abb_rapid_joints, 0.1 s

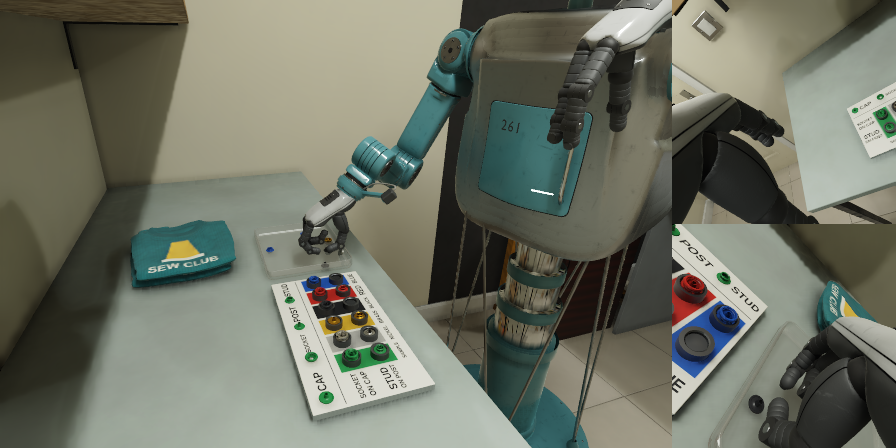R joints 18 21 -28 116 -4 -89 48, 471 -203 28, 3 -1 -100, 96 -28 3, 4, tips 18 33 107, 18 60 108, 6 43 74. L joints 90 55 -48 136 76 -109 70, 398 222 349, 0 0 -100, -100 0 0, 96, tips 15 12 123, 21 -106 124, 4 -106 125. Torso joints 327. Base. Camera 866 431 429, -51 -76 -41, -83 56 0
T_ROB_R: MoveAbsJ [18.0,21.2,-28.5,115.7,-4.2,-88.7,47.7], vmax, fine, tool0;
T_ROB_R: g_MoveTo 4.1;
T_ROB_R: Set_thumb [17.5,32.7,106.6];
T_ROB_R: Set_index [18.3,60.3,108.0];
T_ROB_R: Set_middle [6.3,43.3,74.3];
T_ROB_L: MoveAbsJ [90.2,55.0,-47.9,135.9,76.5,-109.4,69.7], vmax, fine, tool0;
T_ROB_L: g_MoveTo 96.0;
T_ROB_L: Set_thumb [15.2,12.0,123.1];
T_ROB_L: Set_index [21.2,-105.7,124.2];
T_ROB_L: Set_middle [4.1,-106.2,125.3];
Set_torso [326.6];
Set_base [0.0,0.0,0.0];

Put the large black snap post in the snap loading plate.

T_ROB_R: MoveAbsJ [17.8,20.7,-28.9,114.4,-4.8,-87.4,48.1], vmax, fine, tool0;
T_ROB_R: g_MoveTo 4.0;
T_ROB_R: Set_thumb [17.6,32.9,106.6];
T_ROB_R: Set_index [18.3,60.4,108.1];
T_ROB_R: Set_middle [6.3,43.4,74.6];
Set_base [-0.1,0.0,0.0];
